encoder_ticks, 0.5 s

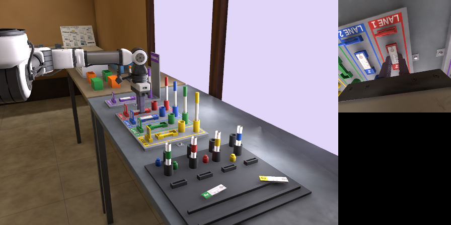R joints -68 87 92 92 93 89 -10, 749 209 833, 0 0 -100, 24 97 0, 19. Torso joints 608. Base. Camera 147 -703 1239, 60 72 -36, 77 -64 -1
1271,3037,3091,3092,3106,3056,1939,19,608,0,0,2048

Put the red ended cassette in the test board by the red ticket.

1271,3037,3091,3092,3107,3056,1938,31,608,0,0,2048
